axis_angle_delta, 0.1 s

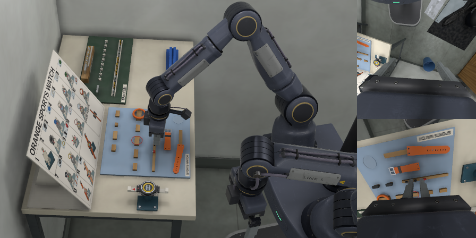R 488 -272 57, 0 0 -100, 34 94 0, 16. L 399 197 321, 0 0 -100, 0 100 0, 110. Base. Camera 763 766 1384, -21 -63 -75, -97 25 6

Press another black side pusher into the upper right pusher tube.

right position: -0.2 -0.4 -1.3; rotation: 0.00 0.02 1.00 4.8
left position: 0.0 0.0 0.0; rotation: 0.24 -0.97 0.06 0.1
base: 0.0 0.0 0.0
